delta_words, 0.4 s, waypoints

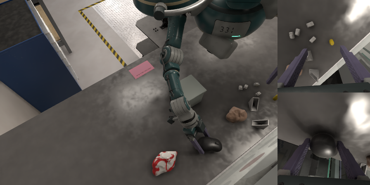R 197 758 218, 46 81 -35, 50 9 86, 66. L 537 667 438, 0 100 0, 98 0 -21, 80. Camera 781, -8 84 54, 100 10 0

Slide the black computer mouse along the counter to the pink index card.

R left 138 down 3 away 86 ccw 1 close 6 L right 0
